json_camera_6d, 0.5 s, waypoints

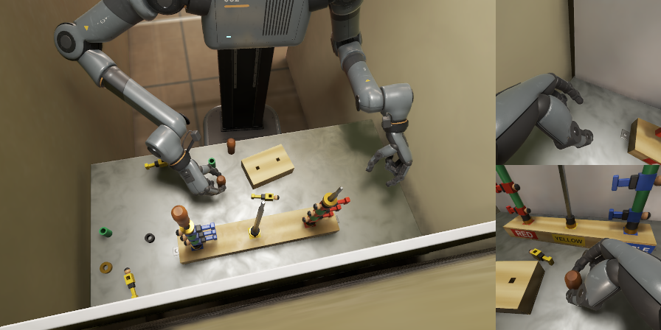R -91 54 950, 57 10 82, 20 94 -26, 16, tips 17 23 124, 25 67 125, 6 44 75, -13 40 67. L 387 27 880, -42 71 56, -83 -56 9, 32, tips 17 -13 123, 27 -80 125, 6 -44 75, -13 -40 66. Camera 949, 4 -41 -91
{"right": {"position": [-0.091, 0.054, 0.950], "rotation": [0.800, -0.312, -0.512, 0.202, 0.944, -0.260], "gripper": 0.016, "thumb": [0.017, 0.023, 0.124], "index": [0.025, 0.067, 0.125], "middle": [0.006, 0.044, 0.075], "ring": [-0.013, 0.040, 0.067]}, "left": {"position": [0.387, 0.027, 0.880], "rotation": [-0.375, 0.429, -0.822, -0.825, -0.558, 0.085], "gripper": 0.032, "thumb": [0.017, -0.013, 0.123], "index": [0.027, -0.080, 0.125], "middle": [0.006, -0.044, 0.075], "ring": [-0.013, -0.040, 0.066]}}

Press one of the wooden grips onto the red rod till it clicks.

{"right": {"position": [-0.091, 0.052, 0.945], "rotation": [0.800, -0.307, -0.516, 0.189, 0.945, -0.269], "gripper": 0.000, "thumb": [0.018, 0.038, 0.120], "index": [0.024, 0.051, 0.120], "middle": [0.006, 0.044, 0.072], "ring": [-0.013, 0.040, 0.064]}, "left": {"position": [0.387, 0.028, 0.880], "rotation": [-0.375, 0.429, -0.822, -0.825, -0.558, 0.085], "gripper": 0.032, "thumb": [0.017, -0.013, 0.123], "index": [0.026, -0.080, 0.125], "middle": [0.006, -0.044, 0.074], "ring": [-0.013, -0.040, 0.066]}}
